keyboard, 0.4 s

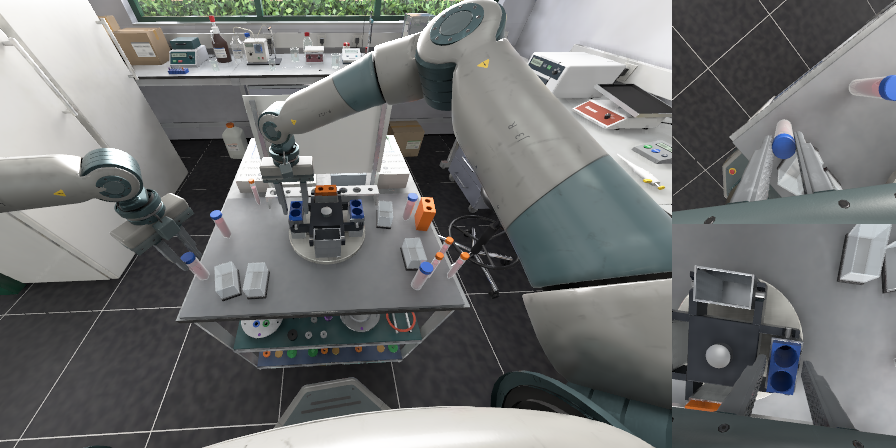R -120 476 482, 1 100 0, -100 1 -5, 50. L -371 485 310, 0 100 1, 46 -1 89, 29. Base. Camera 601, 0 75 66, 100 0 0

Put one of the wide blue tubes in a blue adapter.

R> d1 r8 L> d1 r6 x29
